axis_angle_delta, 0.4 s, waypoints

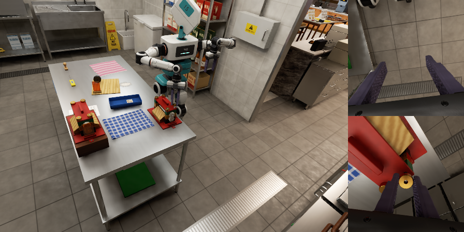R 574 -368 173, 28 -16 -95, 69 71 9, 29. L 371 125 266, 0 0 -100, -1 100 0, 80. Base. Camera 1503 -1068 1005, -62 47 -63, 54 84 10

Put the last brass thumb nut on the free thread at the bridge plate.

right position: 1.6 -1.4 1.2; rotation: 0.48 0.88 0.01 17.7; gripper: 0.0
left position: 0.0 0.0 0.0
base: 0.0 0.0 0.0
